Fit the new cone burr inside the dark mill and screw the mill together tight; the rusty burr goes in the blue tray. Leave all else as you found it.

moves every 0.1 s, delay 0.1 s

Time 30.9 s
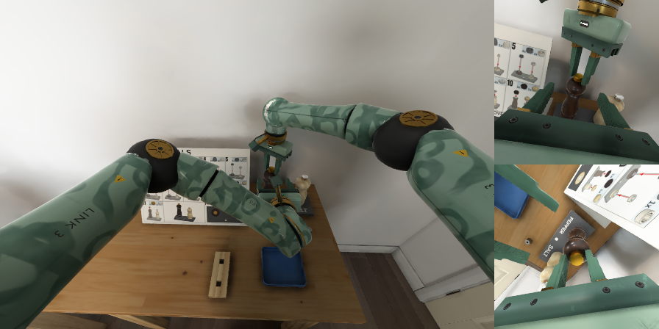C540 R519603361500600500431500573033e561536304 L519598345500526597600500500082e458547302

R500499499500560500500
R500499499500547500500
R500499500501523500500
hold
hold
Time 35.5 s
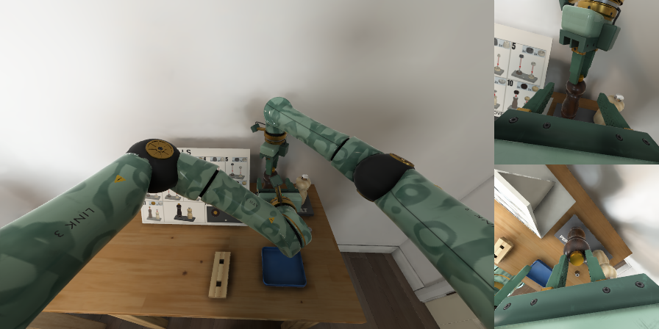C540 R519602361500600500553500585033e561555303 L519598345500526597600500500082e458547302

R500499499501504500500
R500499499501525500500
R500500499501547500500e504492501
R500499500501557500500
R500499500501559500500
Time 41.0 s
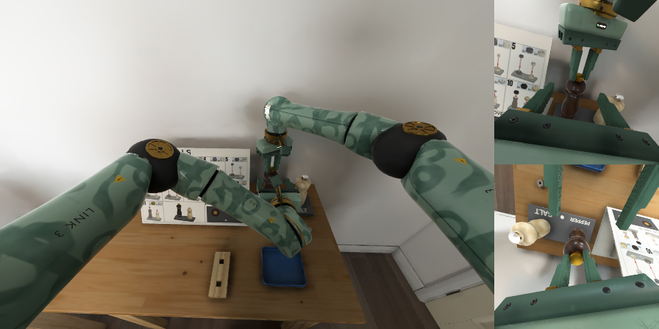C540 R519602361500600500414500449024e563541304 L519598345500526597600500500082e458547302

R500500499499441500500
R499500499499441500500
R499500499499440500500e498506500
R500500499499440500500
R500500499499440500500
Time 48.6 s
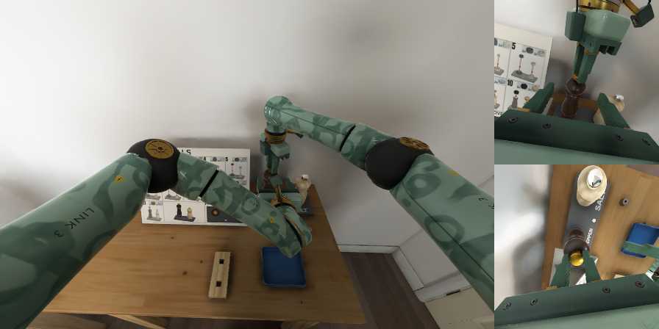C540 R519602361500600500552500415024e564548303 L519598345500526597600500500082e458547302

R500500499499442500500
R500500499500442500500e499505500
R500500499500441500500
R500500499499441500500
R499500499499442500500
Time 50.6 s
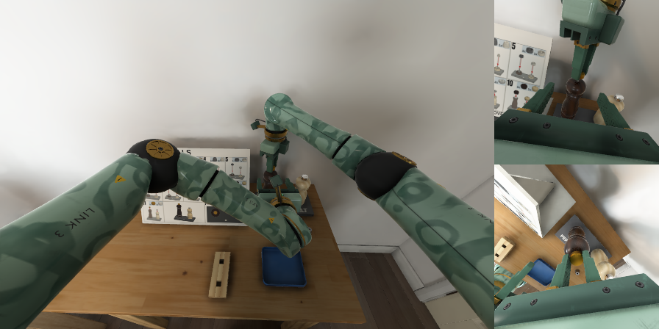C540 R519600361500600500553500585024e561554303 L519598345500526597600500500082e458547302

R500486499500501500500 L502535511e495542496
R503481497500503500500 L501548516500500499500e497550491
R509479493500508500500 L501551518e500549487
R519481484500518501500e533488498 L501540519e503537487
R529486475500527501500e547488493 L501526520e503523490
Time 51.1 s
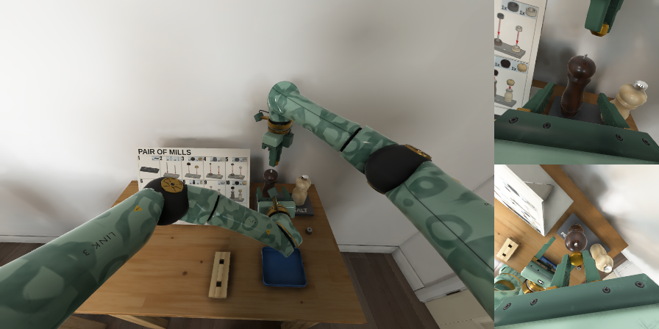C540 R522591359500600501560499580024e565550303 L520619353500526596600500501082e458566299

R540486468500536500500 L501513523e504510494
R546486462499543500500 L501505526e504505497
R548486459498546500500 L500501527500501500500e504503498
R547488458498547500500 L500500525
R543495458499548500500 L500499515
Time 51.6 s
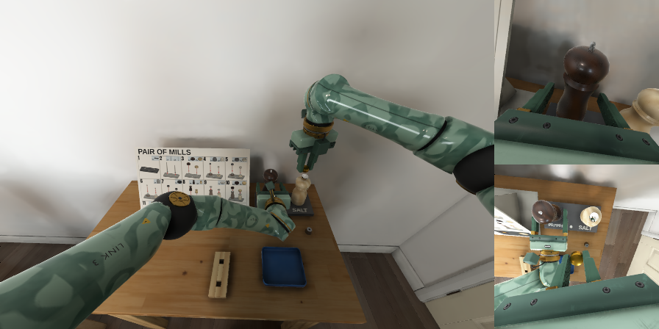C540 R544584341500600501598500520024e594542295 L520624366500526597600500500082e460573295

R537504458499549500500
R528516460499549500500 L499499500
R519527462499548500500
R510539464499547500500
R504548465500547500500
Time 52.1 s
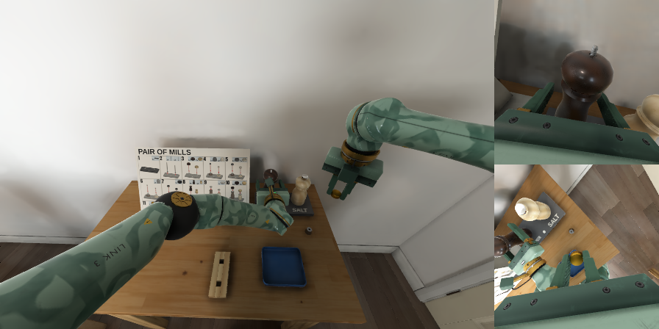C540 R559592320500600500578500437024e616538278 L520624369501526597600500500082e461572295

R500553466500547500500
R497554466500546501500
R496554467500545501500
R497554468500545500500
R497554469500545500500
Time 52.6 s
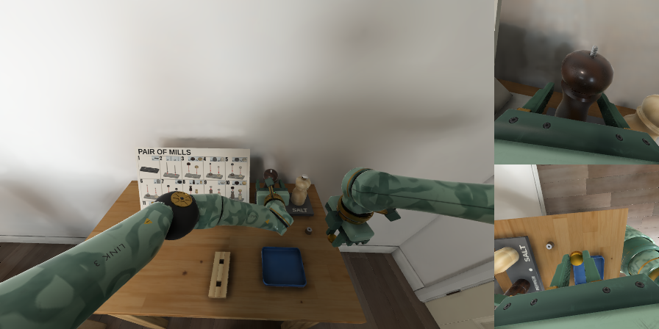C540 R559621303500600500503500400024e621549271 L520624369501526597600500499082e461572295

R497552471501542500500
R498546480501528500500
R499538488500514500500
R500528495
R500518498
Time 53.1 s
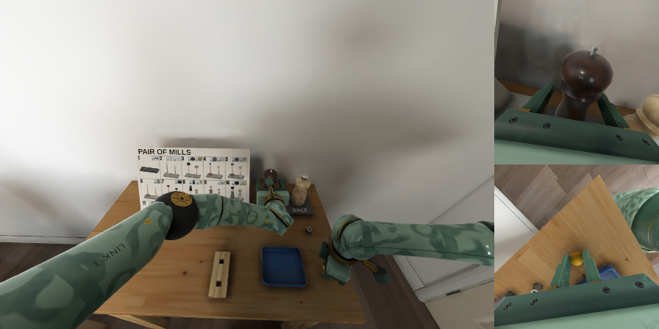C540 R557646292500600499453499412024e620562269 L520624369501526597600500499082e461572295

R500509500
hold
R500500500
hold
L500499500
L500497499
L499495498
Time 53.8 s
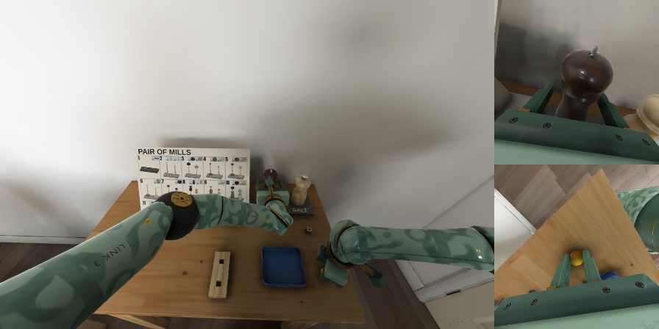C540 R557649292500600499453499412024e619564269 L520624369501526597600500499082e461572295

L499496498
hold
hold
R500500500500500500536 L500499500500500500460
L500499500500500500460
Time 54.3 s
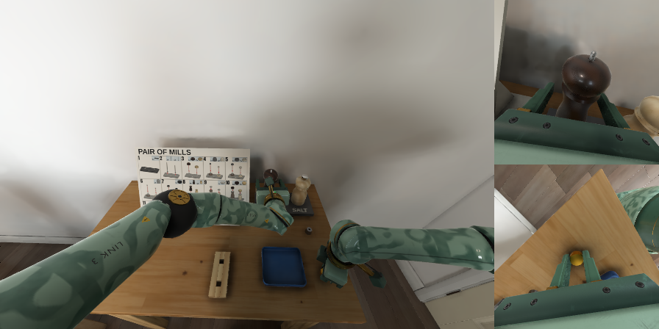C540 R557649292500600499453499412024e619564269 L520622368501526597600500499082e460572296

L500500500500500500460
L500500500500500500484
hold
hold
L500490499
R500497500 L500479500
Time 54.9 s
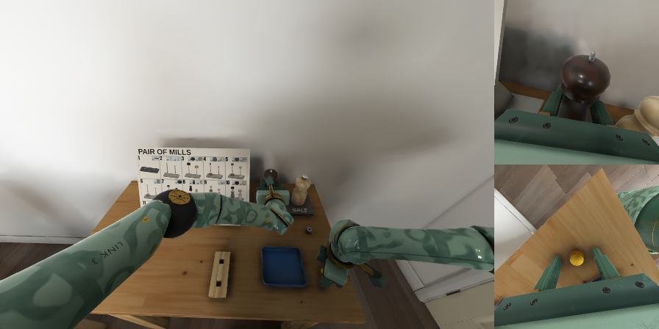C540 R558649292500600499453499412060e619564269 L520622369501526597600500499045e461572296

R499484500 L500467501
R499472501501499500500 L499459500
R496473507503493500500 L499453500
R491481514506485501500e499490506 L500452500e490474509
R485489524511473501500 L500453501e492473508
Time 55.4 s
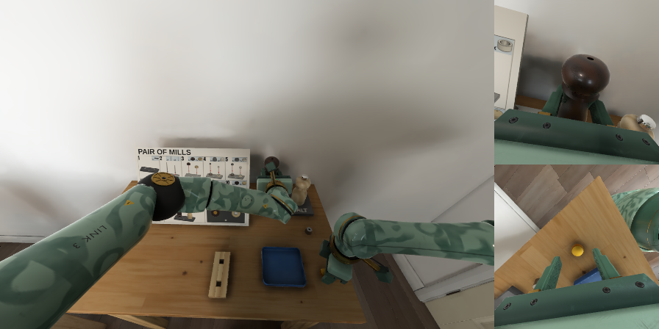C540 R557641293499600502456501410060e620560269 L520605368501527596600500499045e454563301

R480494532516463500500 L500453501e493475507
R477497538519457497500 L500454500e493477505
R475497541521455494500 L500457500e494478504
R474496541523455491500 L497465499
R474496541524456489500 L493474498
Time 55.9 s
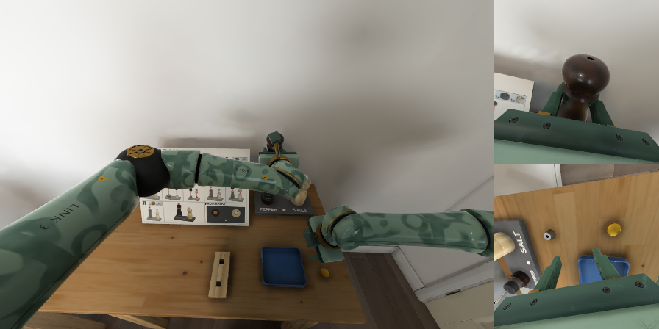C540 R547637310493596527521528406060e615561275 L520581368501527596600500499045e450550304

R474496541524457485500 L486480496501500500500
R475496541525459482500e480501518 L479483494
R474495541526460480500 L470483492
R474494540527462477500 L463481490
R475494539527466475500 L459481492
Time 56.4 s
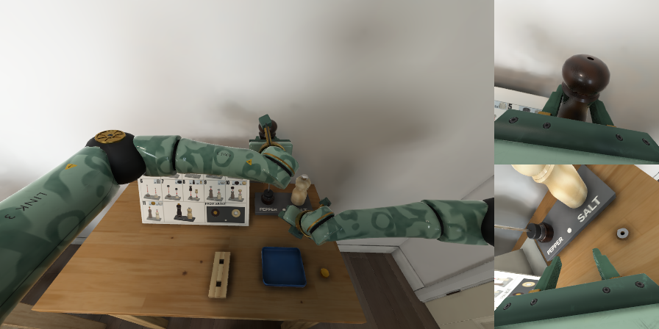C540 R533635332485580559585540467060e605562284 L511570366501526597600500499045e440544305

R477494537526469475500 L458481495
R481495529521476478500 L457482499e458485493
R487497520515484484500 L457481501e460484491
R493498510509492492500 L457481503e459485488
L457482504
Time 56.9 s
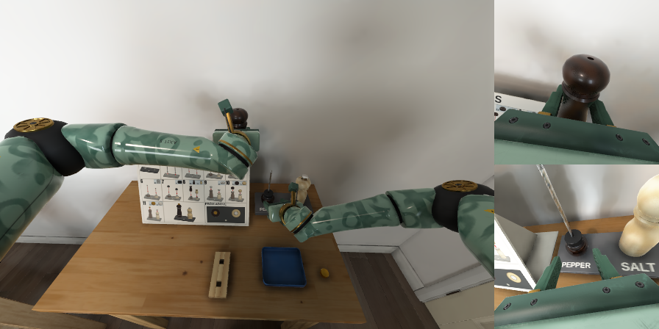C540 R523633350479559578597503523060e594562292 L489561364501526597600500499045e417538303

L457482505
L457483506
L458483507
L459483506
L461484505
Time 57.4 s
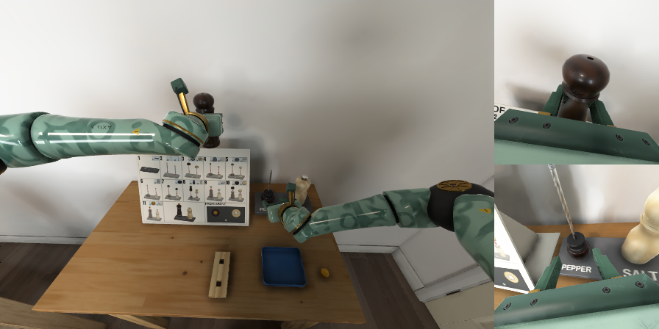C540 R522633350479557579597501526060e593563292 L467552367501526597600500499045e397533294

L464485505
L473488504
L482492502
L492496501
L498498500
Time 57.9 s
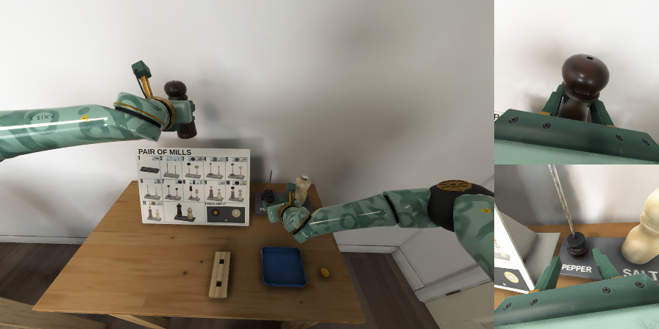C540 R522633350479557579597501526060e593563292 L450545370501526596600500499045e385531284

hold
hold
R498502511
R496505521
R495506523
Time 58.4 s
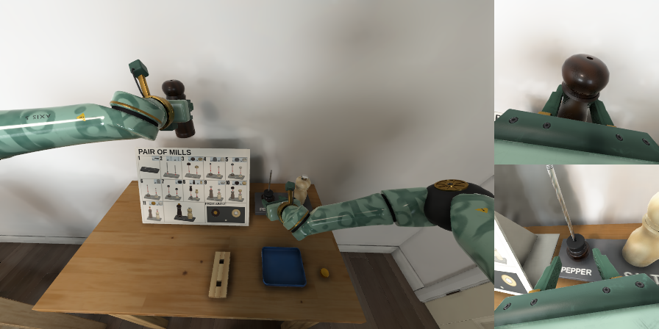C540 R521634354479557579597501526060e592563293 L450545370501526597600500499045e384531284

R496506519
R496505516
R496504514
R498502509
hold
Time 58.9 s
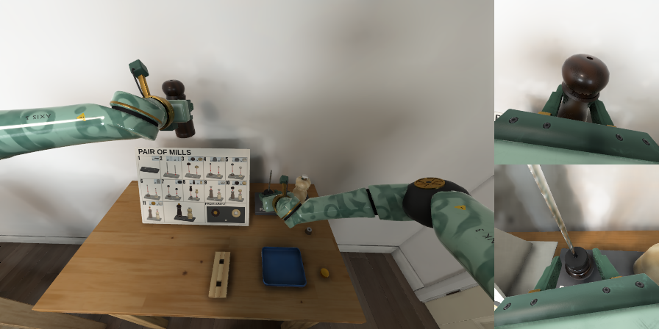C540 R519637363479557579597501526060e586564295 L450545370501526596600500499045e384531284

hold
hold
hold
R500499499500500499469
hold
hold
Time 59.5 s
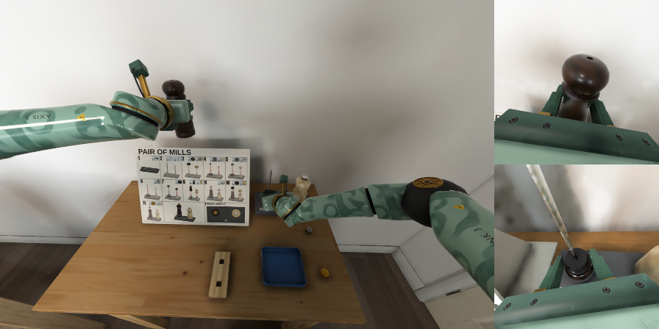C540 R519637363479557579597500526039e585564296 L450545370501526596600500499045e384531284

hold
R500497500
R500485500e503488503
R500470500e506478504 Le500496500
R500460499e509472503
R500455500e509470502
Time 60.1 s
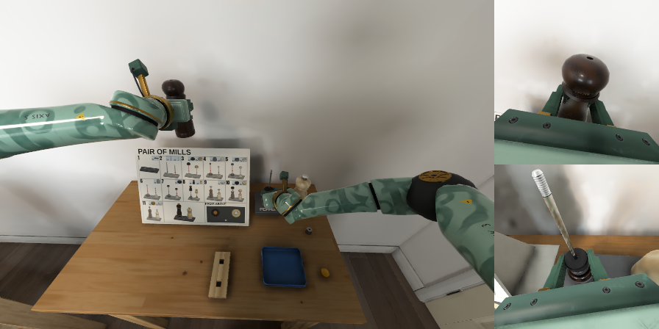C540 R519631363479558579597500526039e586559296 L450545370501526596600500499045e384530284

R500454500e508469501
R499454500e507468500
R500453500
R500454500
R500455500
